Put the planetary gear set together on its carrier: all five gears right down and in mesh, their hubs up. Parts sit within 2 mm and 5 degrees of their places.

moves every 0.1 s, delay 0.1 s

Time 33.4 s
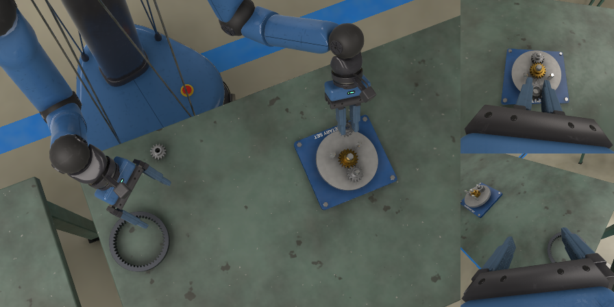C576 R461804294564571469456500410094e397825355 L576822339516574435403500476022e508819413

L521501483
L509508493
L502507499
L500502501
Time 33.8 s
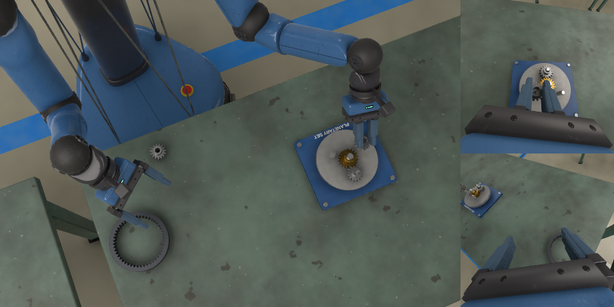C576 R461804294564571469456500410094e397825355 L582824334516574435403500476022e512817410

hold
hold
L500503500500499500500
L499507500
L499509500
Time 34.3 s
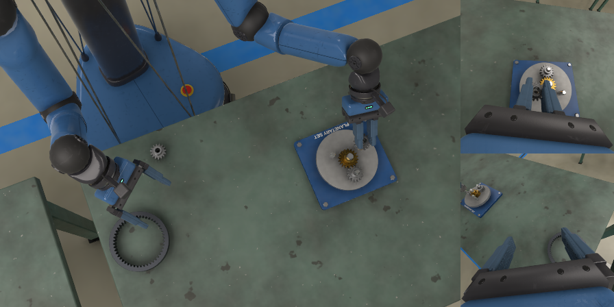C576 R461804294564571469456500410094e397825355 L582825334517574435403500475022e511817410

L499510500
L500511501
L500511500
L500510500
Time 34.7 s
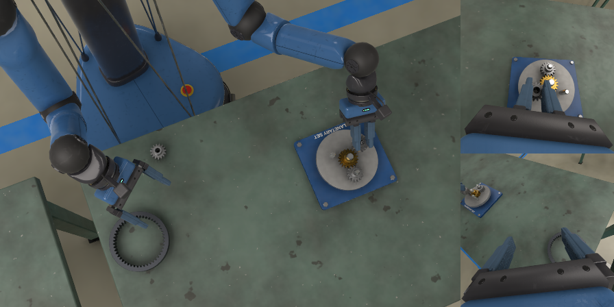C576 R461804294564571469456500410094e397825355 L582830334517574435403500475022e510818412

L500510500
L500509501
L500508501
L500505500501500501500
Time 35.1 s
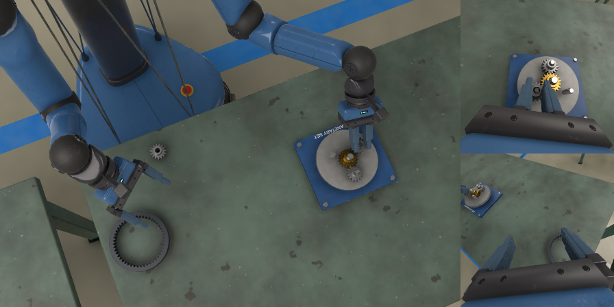C576 R461804294564571469456500410094e397825355 L582834334517574435403500475022e508819412

hold
hold
hold
L500501500500500500510
L500501500500500500508
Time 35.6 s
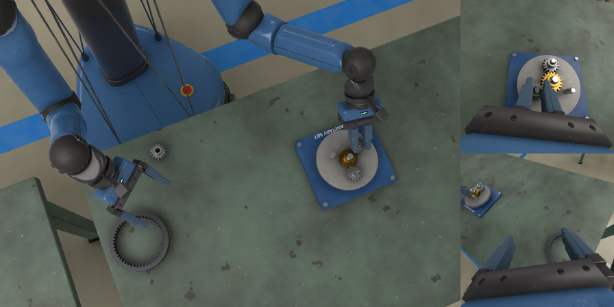C576 R461804294564571469456500410094e397825355 L582835334517574435403500475021e509819412

hold
hold
hold
hold
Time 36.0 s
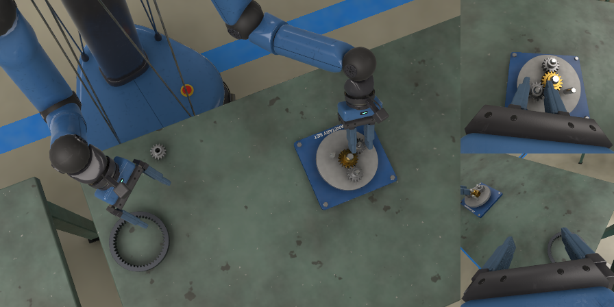C576 R461804294564571469456500410094e397825355 L582835334517574435403500475029e509819412

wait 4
L500494500
L499486500500500500517
L493474500
L483469501500502500500
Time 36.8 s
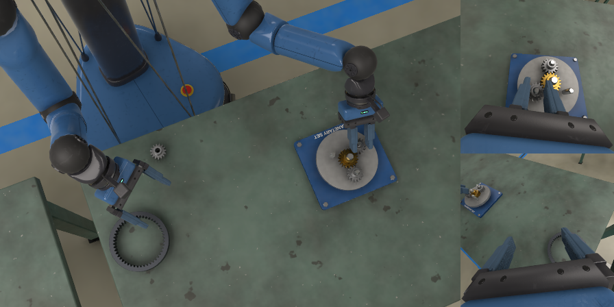C576 R461804294564571469456500410094e397825355 L582831334517574435403500475029e510818411

L466480501500505500500
L450496501500506500500
L443503502500507501500
L443504502500508501500
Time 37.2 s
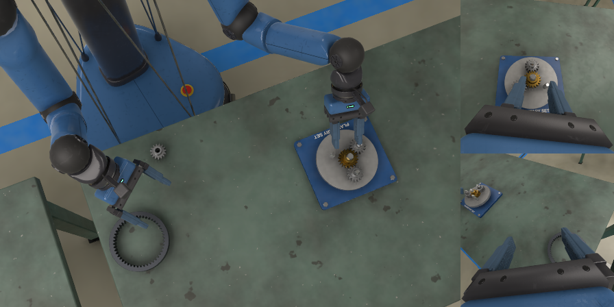C576 R461804294564571469456500410094e397825355 L565824335512574434402500482046e500822414

L443504502500509500500
L442505502500509500500
L442504502500510501500
L442504502500510501500
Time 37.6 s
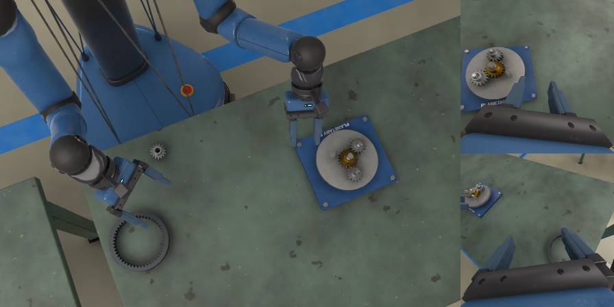C576 R461804294564571469456500410094e397825355 L540826335504575434400500494046e487826421

L442504502500511500500
L442504502500512500500
L443504502500513501500
L443504503500513501500
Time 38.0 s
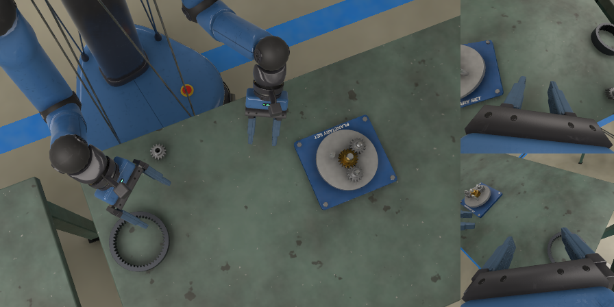C576 R461804294564571469456500410094e397825355 L514828336493575434401500511046e478827430

L442504503499513500500
L442504502499514500500
L442504503500515501500
L442504503500515501500
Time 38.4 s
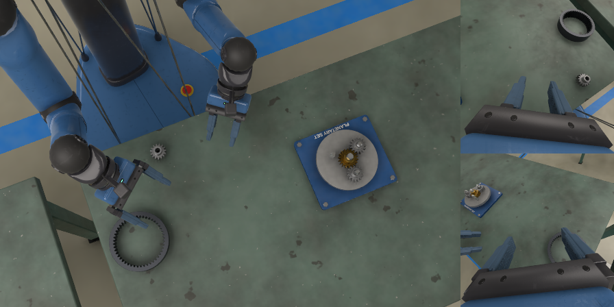C576 R461804294564571469456500410094e397825355 L489829337480575436405501531046e474827437

L442505502500515501500
L443506501500515501500
L451511496500512500500
L462517491500508500500
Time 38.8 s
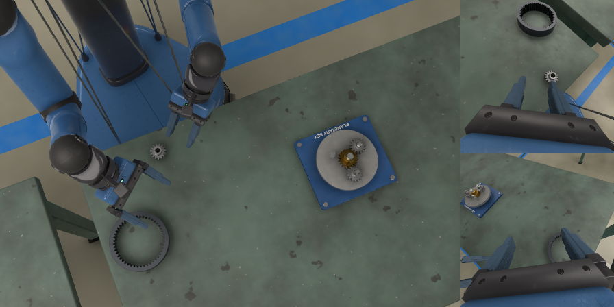C576 R461804294564571469456500410094e397825355 L464832337466575442414500550046e475827440

L476517489500505501500
L489513491
L497507494
L499502498
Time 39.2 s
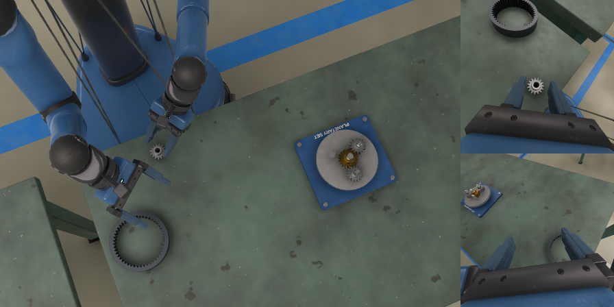C576 R461804294564571469456500410094e397825355 L455838333463575445417500556046e476827438

hold
hold
L499504498500500500488
L498508496
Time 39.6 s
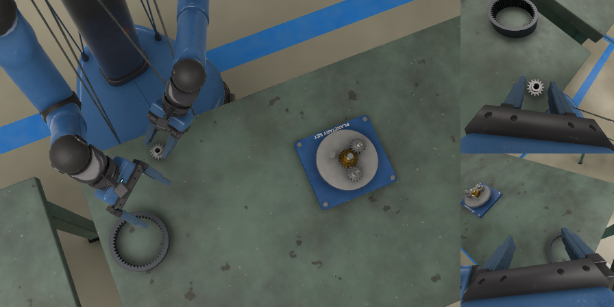C576 R461804294564571469456500410094e397825355 L455839333463574445417500556046e476827438

L497510495
L497509496499500500500
L498505497
hold
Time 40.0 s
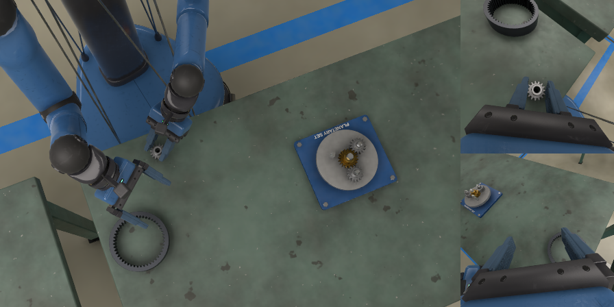C576 R461804294564571469456500410094e397825355 L454843331463574444417500556034e476827438

hold
L500499500500500500466
hold
hold
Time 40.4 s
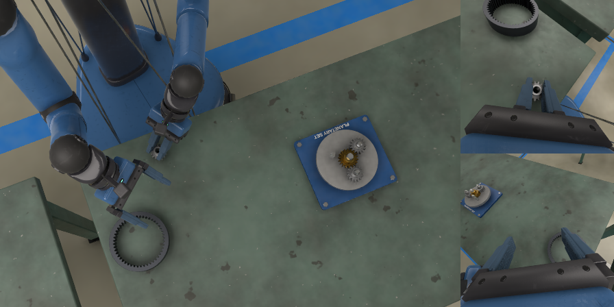C576 R461804294564571469456500410094e397825355 L454843331463574444417500556021e476827438

hold
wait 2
L500494500
L501486500
L507474500500498500500
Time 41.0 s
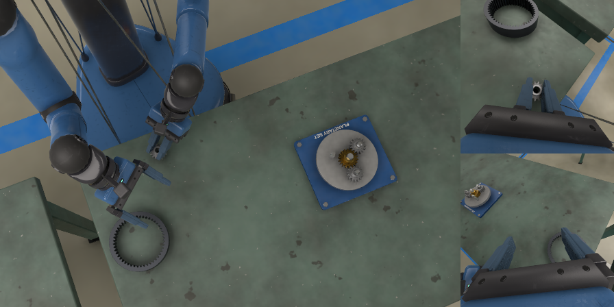C576 R461804294564571469456500410094e397825355 L454840331463574444417500556021e476827437

L516467500500496500500
L532474498500493500500
L546485497500489500500
L554491497500487500500
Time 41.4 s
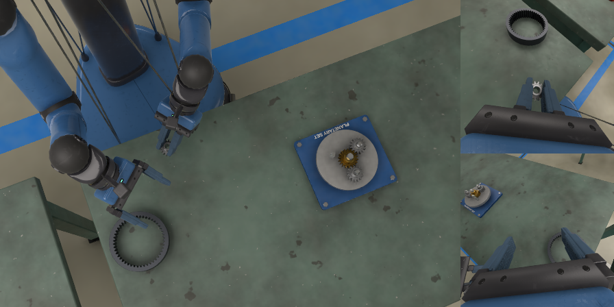C576 R461804294564571469456500410094e397825355 L464830330467574441413500549021e476827433

L556494497500487499500
L556495497500488499500
L556495497500488500500
L556495497500488500500
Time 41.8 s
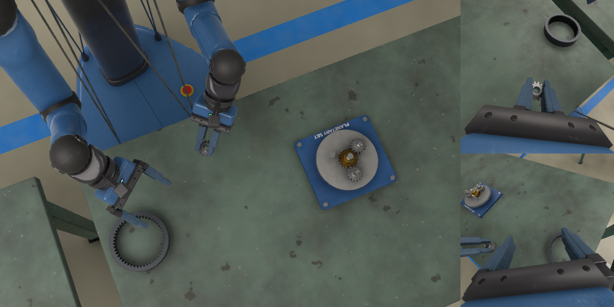C576 R461804294564571469456500410094e397825355 L492826329480574436404500529021e478827429

L556496497500488499500
L556496497500488499500
L556495498500489500500
L556495498500490500500
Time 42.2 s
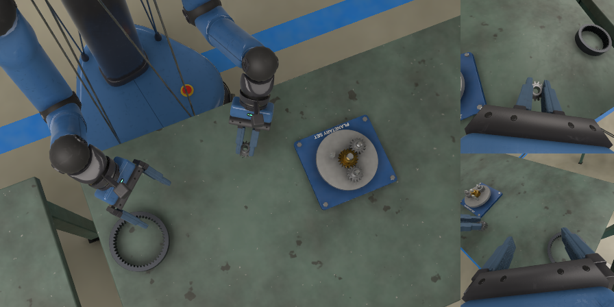C576 R461804294564571469456500410094e397825355 L516825329491574433401500513021e483826422

L555495498501490499500
L555495498501490499500
L555495497500491500500
L555495498499492500500
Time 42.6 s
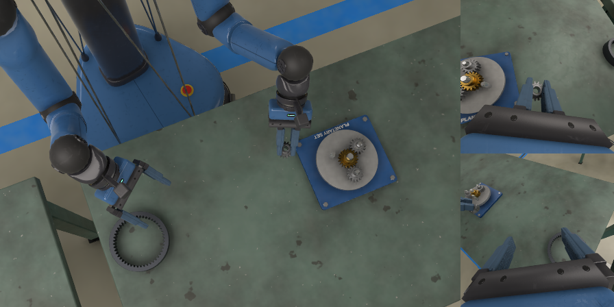C576 R461804294564571469456500410094e397825355 L540823328501574433400500499021e494824415

L554495498500492499500
L550496498500493499500
L543498499500494500500
L527503500500496500500
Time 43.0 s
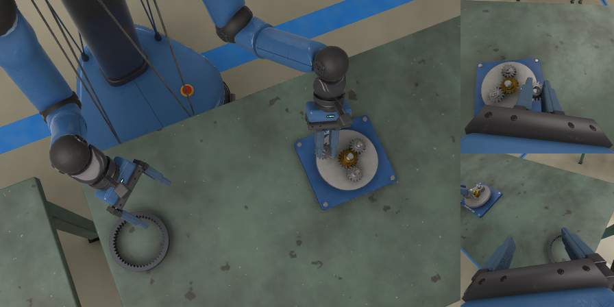C576 R461804294564571469456500410094e397825355 L562821328507574433401500489021e505819409

L511508500
L502507500
hold
hold
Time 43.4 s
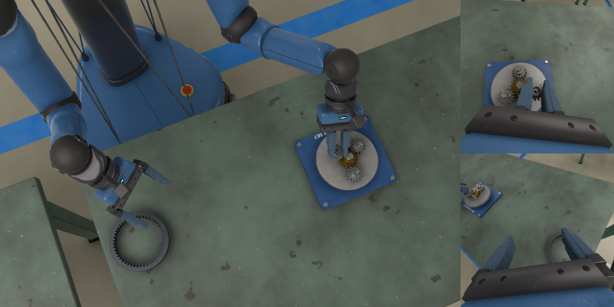C576 R461804294564571469456500410094e397825355 L565824328509574434401500487021e505819410

hold
L499503500500501500500
L499506500500502500500
L499509500
L499510500
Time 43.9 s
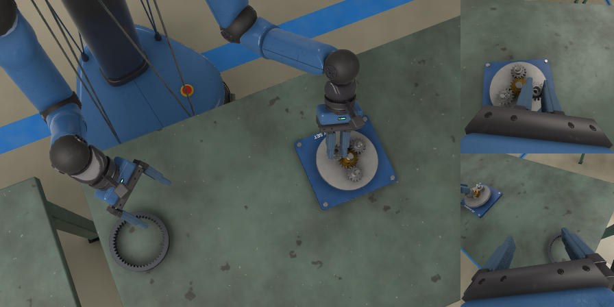C576 R461804294564571469456500410094e397825355 L565826328507574434401500489021e505820410

L500510500
L500510500
L500510500
L499510500
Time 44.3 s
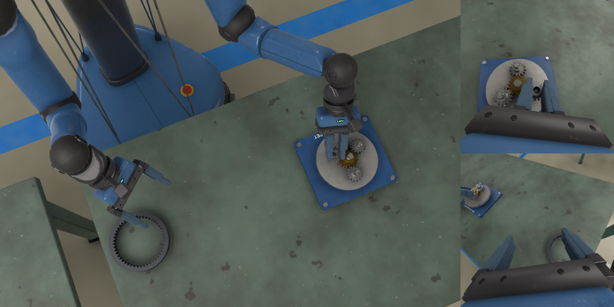C576 R461804294564571469456500410094e397825355 L565831328507574434401500489021e503820411

L499510500
L500508500
L500504500
hold
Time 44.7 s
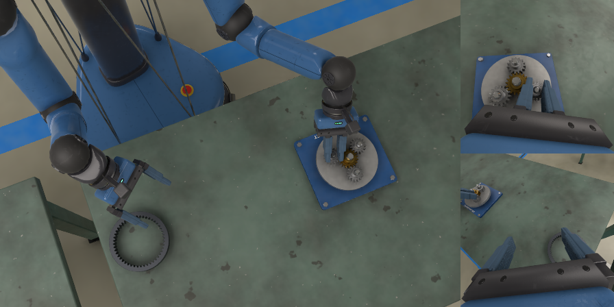C576 R461804294564571469456500410094e397824355 L565835328507574433401500489021e502821412

hold
L500500500500500500510
L499500500500500500509
hold
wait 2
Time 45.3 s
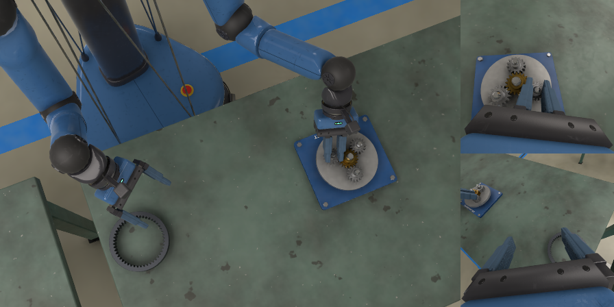C576 R461804294564571469456500410094e397825355 L565835328507574433401500489030e502821412

L500500500
hold
hold
R499501499496496502460 L500494500
R498503498491492505460 L499486499500500500510
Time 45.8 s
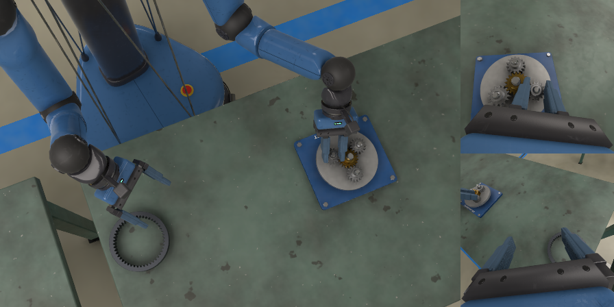C576 R460804293564571469459498409094e397825355 L565834328507574433401500489030e502821412

R495505497484485510460 L495474497500502500500
R493507496477478514460 L487469493500504500500
R492509495472473518464 L471480483500508500500
R491510494469470520500 L456495475499512500500
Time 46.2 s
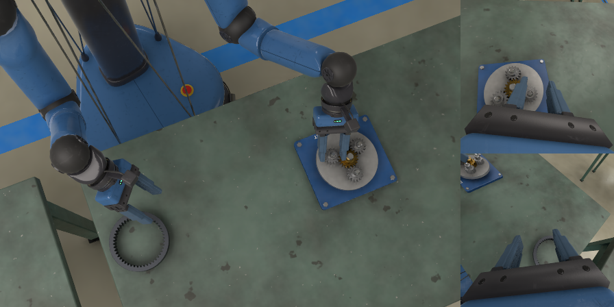C576 R458807292560572465491462408054e396825357 L558824324503574433400500495040e504819408

R491510494469469521500 L450503472499514500500
R490510494469469522500 L450504472499514501500
R491510494470468523500 L451504473499514501500
R491510494471468524500 L451503473499515500500
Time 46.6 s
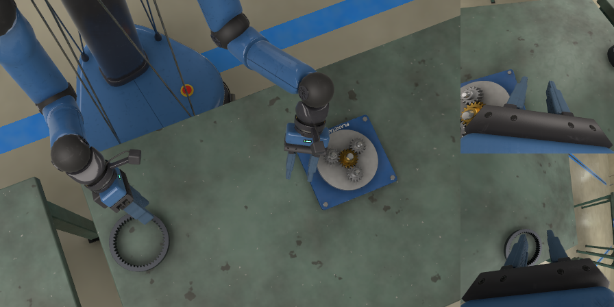C576 R454812289555572458547432444040e393826362 L537825311489573433401500517040e499820405

R491510494471469525500 L451503473499514500500
R491510494472469526500 L450504473499514501500
R491510494473469527500 L451504473499514501500
R491510494474468527500 L452503473499513500500
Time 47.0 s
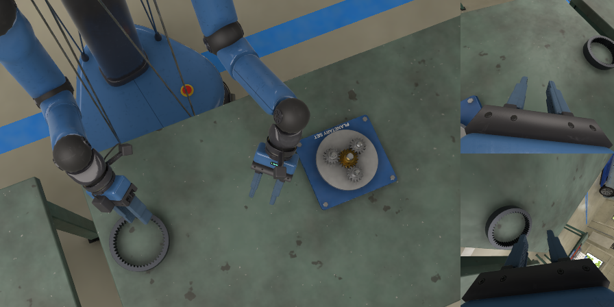C576 R450816286549572451584446504040e390827366 L515827298474573436407500537040e495819399

R491510494475468528500 L451503474499513500500
R491510494475469529500 L451504474499513501500
R491510494476469529500 L451503473499513501500
R491510494477469530500 L451503474500512500500
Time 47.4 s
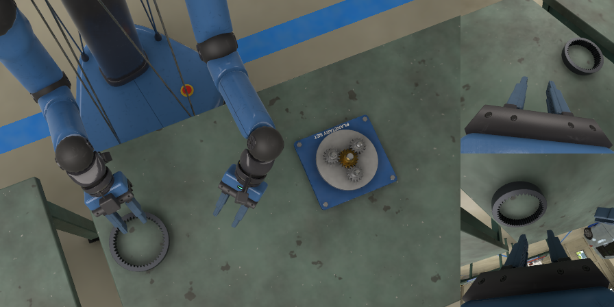C576 R446821283543572445582495558040e388827370 L494829286462572442416500555040e491815390

R491510494478469531500 L452503474499511500500
R491510495479469532500 L452504474499511501500
R491510494480469532500 L452504474499512501500
R491509494481469533500 L454505474499511501500
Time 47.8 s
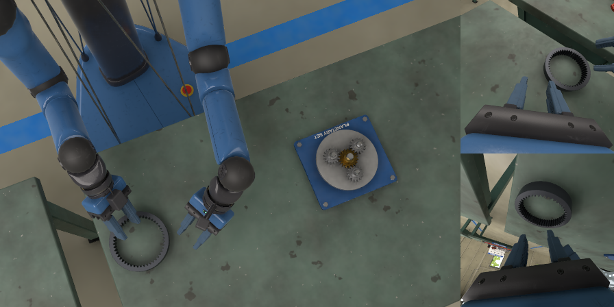C576 R442826280536572440537548579040e386827373 L472831274451571449428500569040e486810380

R490510494481469534500 L460511476500508500500
R491510494482469534500 L469516480500505500500
R491510495484470534500 L480515486
R491509495484470535500 L490512492
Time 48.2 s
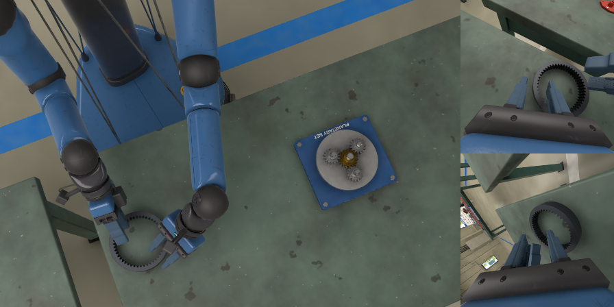C576 R438830278528571435470571564040e385827375 L458837265447571454434500575040e482803371

R491509495485469536500 L497507497
R491510495486470536500
R490510494487470537500
R491509494488470537500
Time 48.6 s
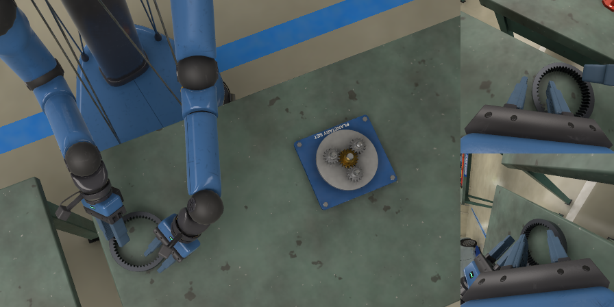C576 R434835275521569431415548522040e383827377 L457839264447571453434500575040e481803371

R492508495490473534500
R492508496491477530500
R494506497493483523500
R497503498496489514500
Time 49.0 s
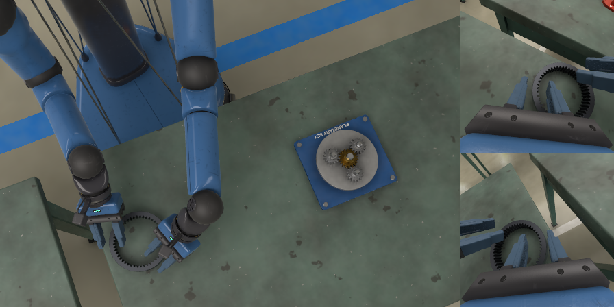C576 R431838273515567427401506485040e382827379 L457839264447571453434500575040e481803371

R499501499498495506500
hold
R500500501500500500500
hold
R500499500
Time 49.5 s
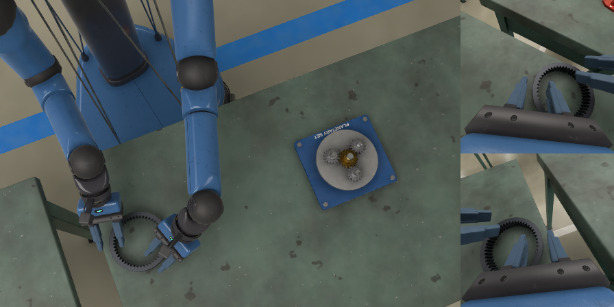C576 R431838273515567427402500480040e382827379 L457839264447571453434500575040e481803371

hold
hold
R500499500
hold
R500499500
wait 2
R500503499500500500491 L499503499500500500492
R500507497 L498507498
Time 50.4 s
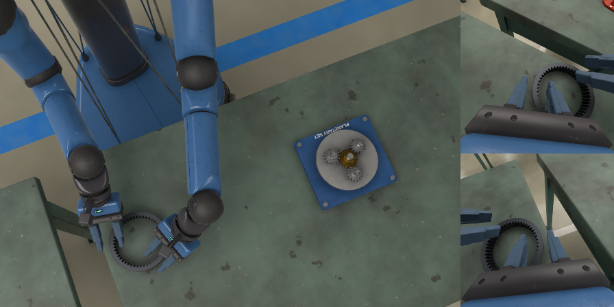C576 R431838273515567427402500480040e382827379 L457839264447571453434500575040e481803371

R500511496 L496510497
R501512495 L495512497500501500500
R501512496 L496511497
R500508497500500501500 L497508498
